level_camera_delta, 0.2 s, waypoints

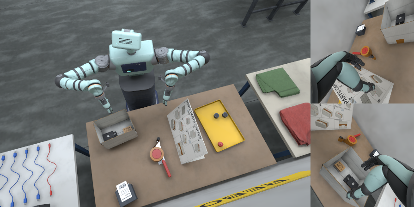R -344 1129 515, -9 98 15, 49 17 -86, 71, tips 13 -2 104, 18 81 106, 3 81 105. L 52 1127 571, 4 98 17, 24 -17 96, 51, tips 13 -8 104, 18 -71 105, 3 -71 105. Base. Camera 1480, -2 90 43, 100 2 0

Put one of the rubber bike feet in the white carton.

R501500501500500500501t500499500i500501500m500501500 L501500500500500500501t500500500i500499500m500500500 B499560509
